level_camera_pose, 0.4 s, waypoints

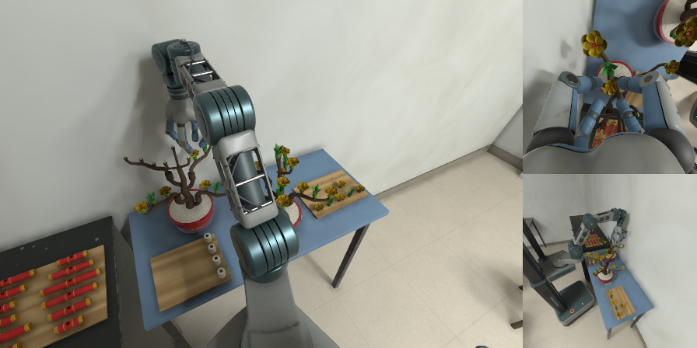R -220 487 648, 2 100 -4, -7 -3 -100, 41, tips 0 -30 157, 30 0 157, 0 30 157, -30 0 157. Base. Head -45 44. Camera 791, 0 69 72, 100 0 0
R445622412502600496493497400041t500500500i500500500m500500500r500500500 B500500500 E500500

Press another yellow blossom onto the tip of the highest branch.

R473614422484596525460517410041t500501500
